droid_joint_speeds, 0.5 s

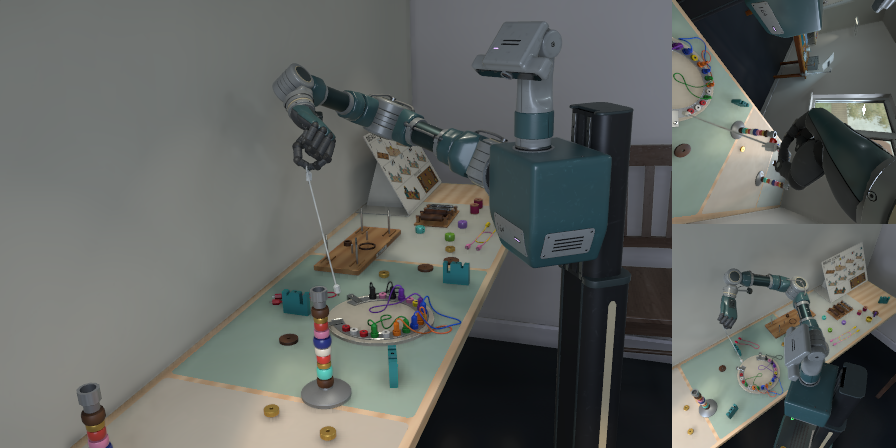R joints 114 60 -88 94 147 -81 -108, 488 -143 364, 46 46 -76, -71 70 0, 0, tips 18 40 107, 19 51 108, 6 45 62, -10 43 55, -22 42 50. Torso joints 624. Base. Camera 679 1215 699, -17 -93 -32, -98 20 -6

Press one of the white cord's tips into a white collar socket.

[-0.20, -0.21, 0.10, -0.05, 0.02, 0.21, -0.23, 1.00, -0.002, -0.012, 0.012, -0.003, 0.011, 0.012, 0.000, 0.001, -0.003, 0.001, 0.002, -0.002, -0.001, 0.002, -0.003, 0.001, 0.000, 0.000, 0.000]
